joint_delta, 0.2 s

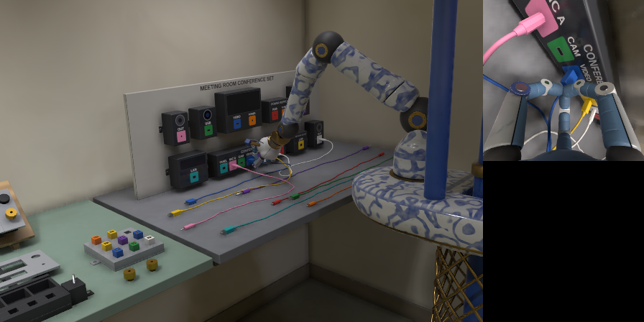R joints -17 48 -12 106 21 -24 53, 699 30 46, 77 -12 -62, 24 -85 46, 0, tips 0 -8 133, 5 3 131, -7 6 134. Torso joints 513. Base. Camera -557 1262 526, 71 -65 -26, -69 -73 -5

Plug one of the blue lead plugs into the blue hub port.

R500499501502499499500515t500491499i510505501m492502498
